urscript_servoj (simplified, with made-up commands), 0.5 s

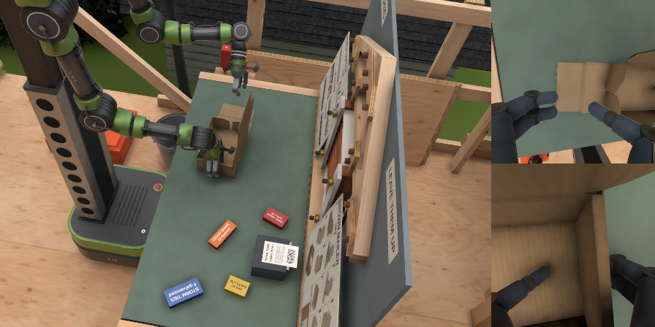R joints -7 3 78 34 -65 85, 524 -134 29, 23 -13 -96, -8 -99 11, 53, tips 0 -39 130, 12 31 130, -12 31 130. L joints 10 9 86 49 -98 77, 544 193 136, 15 -16 -98, -10 -98 14, 39, tips 0 29 130, 12 -28 131, -12 -28 131. Torso joints 835. Base. Camera 703 -1162 1472, -5 60 -80, 98 16 6
right: servoj([-0.1154, 0.0449, 1.3679, 0.5944, -1.1420, 1.4852])
right: rq_move(148)
right: set_thumb([0.000, -0.039, 0.130])
right: set_index([0.012, 0.031, 0.130])
right: set_middle([-0.012, 0.031, 0.130])
left: servoj([0.1741, 0.1625, 1.4948, 0.8582, -1.7105, 1.3477])
left: rq_move(175)
left: set_thumb([0.000, 0.029, 0.130])
left: set_index([0.012, -0.028, 0.131])
left: set_middle([-0.012, -0.028, 0.131])
set_torso([0.835])
set_base([0.000, 0.000, 0.0000])

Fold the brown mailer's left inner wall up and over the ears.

right: servoj([-0.1061, 0.0623, 1.3117, 0.6357, -1.1259, 1.4444])
right: rq_move(158)
right: set_thumb([0.000, -0.033, 0.129])
right: set_index([0.012, 0.032, 0.130])
left: servoj([0.2165, 0.3073, 1.0403, 0.8323, -1.6349, 1.2124])
left: rq_move(191)
left: set_thumb([0.000, 0.024, 0.129])
left: set_index([0.012, -0.024, 0.130])
left: set_middle([-0.012, -0.024, 0.130])
set_base([0.000, 0.000, -0.0002])
